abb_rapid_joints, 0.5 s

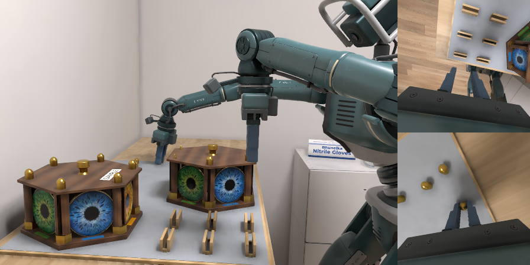R joints 93 29 -121 38 -69 64 24, 661 -379 25, 20 -6 -98, -32 -95 0, 17. L joints 106 66 -86 115 -76 104 -132, 386 288 206, 0 0 -100, -6 -100 0, 36. Torso joints 362. Base. Camera 467 1045 373, 3 -99 -17, -100 -4 1
T_ROB_R: MoveAbsJ [92.9,29.5,-121.3,37.5,-69.0,63.5,24.3], vmax, fine, tool0;
T_ROB_R: g_MoveTo 16.8;
T_ROB_L: MoveAbsJ [105.7,65.5,-85.8,115.2,-76.0,104.0,-131.8], vmax, fine, tool0;
T_ROB_L: g_MoveTo 35.6;
Set_torso [362.0];
Set_base [0.0,0.0,0.0];

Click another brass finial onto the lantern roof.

T_ROB_R: MoveAbsJ [99.1,33.6,-123.2,49.7,-71.6,63.9,31.5], vmax, fine, tool0;
T_ROB_R: g_MoveTo 0.0;
T_ROB_L: MoveAbsJ [105.7,65.6,-85.8,115.2,-76.0,104.0,-131.8], vmax, fine, tool0;
Set_base [-0.2,-0.2,0.0];
